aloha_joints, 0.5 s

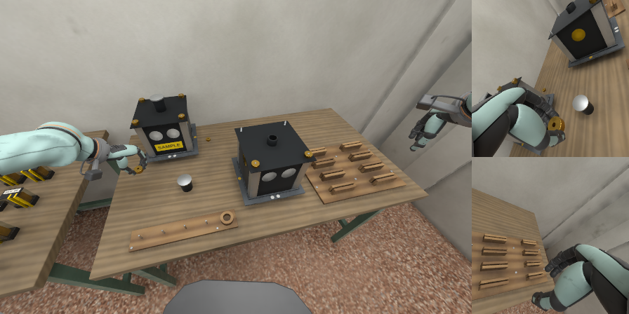R joints 68 104 -50 121 103 -96 104, 442 -416 1122, 0 0 -100, 82 -57 0, 36, tips 12 15 104, 17 64 105, 4 64 105. L joints 58 98 -64 121 94 -43 25, 445 317 984, 1 1 -100, -86 50 0, 16, tips 11 -24 104, 18 -52 105, 3 -51 105. Torso joints 269. Base. Head 2 42. Camera 127 3 1395, 67 2 -74, 3 -100 0
[1.015, 1.703, -1.111, 2.116, 1.645, -0.742, 0.445, 0.19, 0.011, -0.024, 0.104, 0.018, -0.052, 0.105, 0.003, -0.051, 0.105, 1.180, 1.822, -0.864, 2.111, 1.798, -1.678, 1.813, 0.44, 0.012, 0.015, 0.104, 0.017, 0.064, 0.105, 0.004, 0.064, 0.105, 0.269, 0.000, 0.000, 0.000, 0.033, 0.730]

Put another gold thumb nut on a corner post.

[1.280, 1.538, -1.104, 2.128, 1.704, -1.047, 0.753, 0.01, 0.015, -0.042, 0.099, 0.018, -0.040, 0.102, 0.004, -0.047, 0.104, 1.181, 1.821, -0.864, 2.110, 1.799, -1.679, 1.812, 0.44, 0.012, 0.015, 0.104, 0.017, 0.064, 0.105, 0.004, 0.064, 0.105, 0.268, 0.000, 0.000, 0.000, 0.035, 0.729]
